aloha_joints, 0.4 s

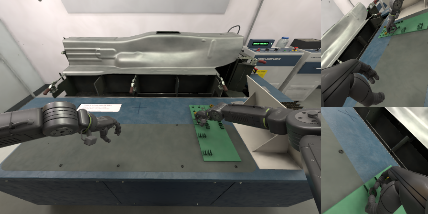R joints 89 38 -123 71 87 -23 21, 649 -236 767, 0 0 -100, 94 34 0, 8, tips 15 24 91, 15 52 92, 6 37 54, -8 36 48, -18 34 44. L joints 110 71 -111 136 69 -54 43, 426 186 937, 0 -1 -100, -87 50 0, 28, tips 13 -19 105, 20 -60 106, 5 -60 106, -8 -33 55, -18 -33 50. Torso joints 650. Base. Head 0 40. Camera 139 0 1329, 76 0 -65, 0 -100 0
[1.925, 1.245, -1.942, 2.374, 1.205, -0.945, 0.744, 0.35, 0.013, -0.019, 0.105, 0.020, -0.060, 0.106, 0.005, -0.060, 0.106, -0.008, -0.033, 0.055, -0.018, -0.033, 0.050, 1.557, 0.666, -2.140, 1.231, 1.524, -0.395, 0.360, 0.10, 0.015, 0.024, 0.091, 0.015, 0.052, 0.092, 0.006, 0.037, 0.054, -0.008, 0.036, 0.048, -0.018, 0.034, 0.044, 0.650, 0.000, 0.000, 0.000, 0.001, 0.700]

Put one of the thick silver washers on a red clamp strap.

[1.925, 1.245, -1.942, 2.374, 1.205, -0.945, 0.744, 0.35, 0.013, -0.019, 0.105, 0.020, -0.060, 0.106, 0.005, -0.060, 0.106, -0.009, -0.033, 0.055, -0.018, -0.033, 0.050, 1.557, 0.666, -2.140, 1.231, 1.524, -0.395, 0.360, 0.15, 0.014, 0.021, 0.091, 0.015, 0.056, 0.092, 0.006, 0.037, 0.054, -0.008, 0.036, 0.048, -0.018, 0.034, 0.044, 0.650, 0.000, 0.000, 0.000, 0.003, 0.699]
